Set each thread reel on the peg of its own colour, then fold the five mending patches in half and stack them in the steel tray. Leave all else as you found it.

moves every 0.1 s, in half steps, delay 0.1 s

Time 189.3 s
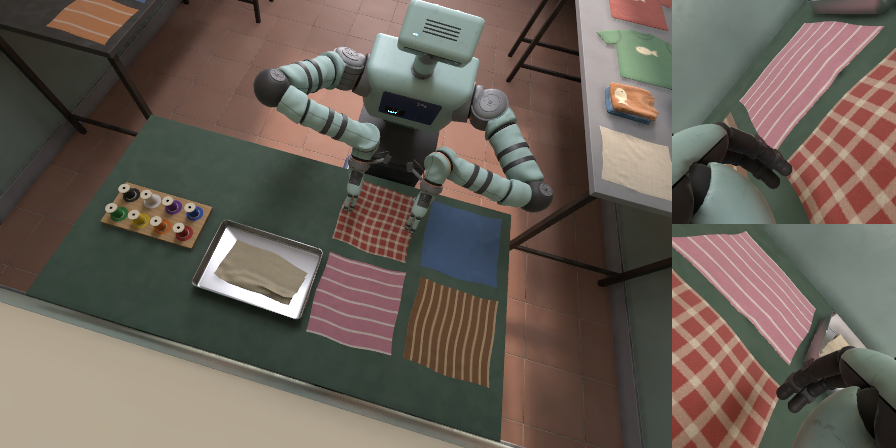C565 R532724376498600496470496405058t513504605i518575605m503574605e470653417 L578724361499600497531504595057t512495605i518426605m503426605e657688367

hold
hold
hold
hold
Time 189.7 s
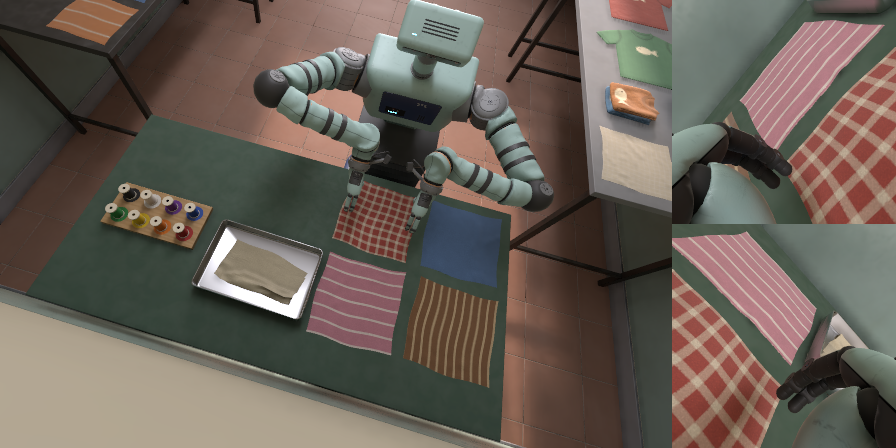C565 R531724376499600496470496405058t513504605i518575605m503574605e472653417 L578724361499600496531504595057t512495605i518426605m503426605e658688367

R502506502 L502506502
R498516502 L498516502
R496526503500502500500 L496526503
R496534503 L496534503
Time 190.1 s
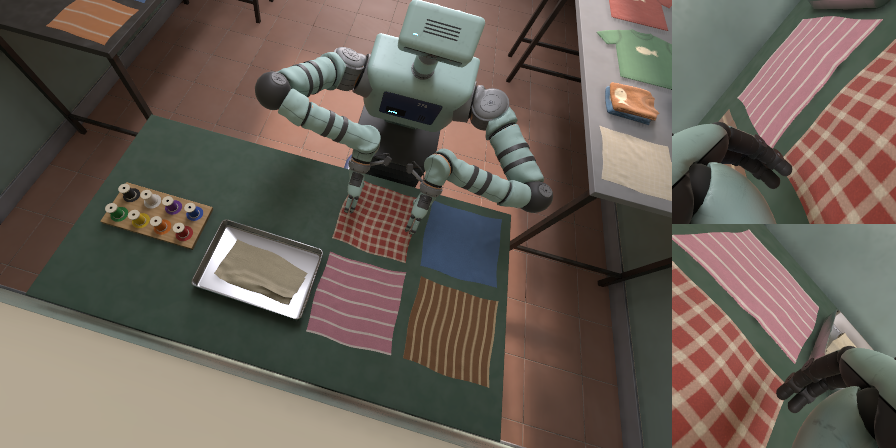C565 R532727376499600496469496405058t513504605i518575605m503574605e472654416 L578726361499600496531504595057t512496605i518426605m503426605e658690368

R499536504 L496538503
R499536504500502500500 L498536502
R498528502 L498528502
R498518502 L498518502500502502500
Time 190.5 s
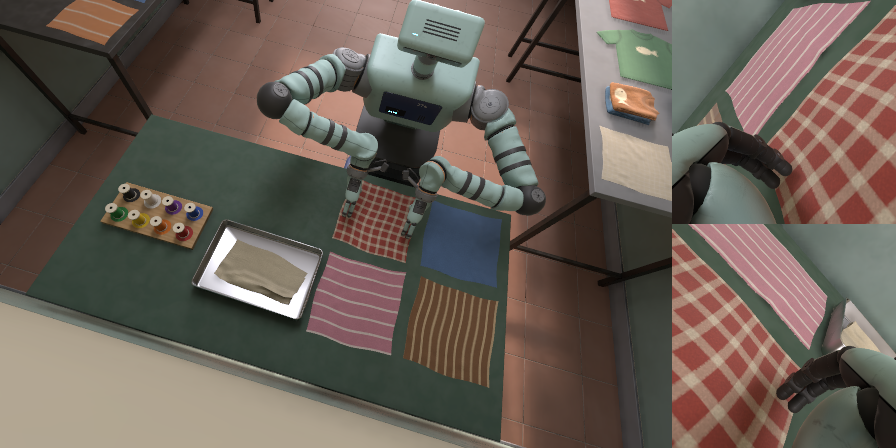C565 R531735377499600496468496405058t513504605i518575605m503574605e473659413 L577735361499600497531503595057t512496605i518426605m503426605e658696369

R500508502 L499508504
hold
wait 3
R500498502 L500498502
R500502502 L500502502
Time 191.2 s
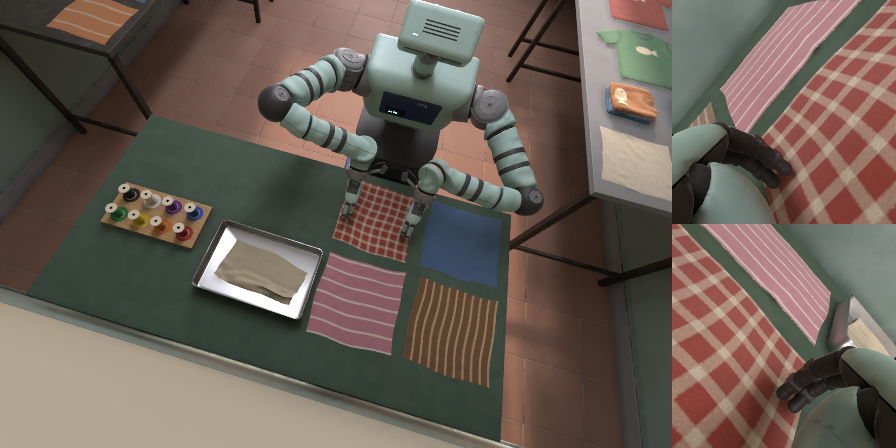C565 R531737377499600496468496405058t513504605i518575605m503574605e473661412 L577737361498600497532504595057t512496605i518426605m503426605e658699369

R500506502 L500506502
L500502502
hold
L500498502
